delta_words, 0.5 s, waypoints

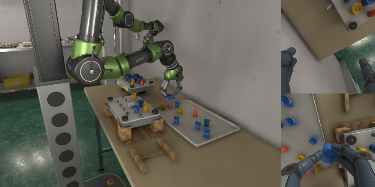R 146 358 827, -6 100 -3, -93 -7 -36, 14, tips 0 -16 143, 12 15 146, -12 14 146. L 62 295 1528, -1 100 0, -98 -1 18, 126, tips 0 75 145, 12 -74 147, -12 -74 147. Base. Camera 535, 0 38 92, 100 -1 0

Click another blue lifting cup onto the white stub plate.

R left 170 down 10 away 27 ccw 35 close 14t500528485i500475488m500477489 L right 1 tipaway 0 B500500500
